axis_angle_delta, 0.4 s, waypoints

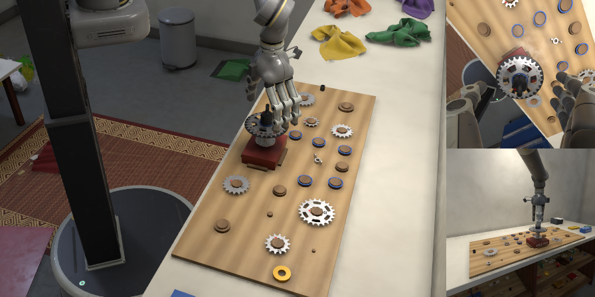R 436 -264 178, 0 0 -100, 28 -96 0, 132, tips 0 -80 176, 30 76 178, 0 76 178, -30 76 178. Base. Camera 22 -1268 924, 21 74 -64, 96 -28 -1

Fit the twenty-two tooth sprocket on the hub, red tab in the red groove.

position: 0.4 -2.5 4.8; rotation: -0.01 0.12 0.99 2.3; gripper: 10.5; thumb: 0.0 1.1 -0.1; index: 0.0 -1.9 0.0; middle: 0.0 -1.9 0.0; ring: 0.0 -2.0 0.0
base: 0.0 0.0 0.0
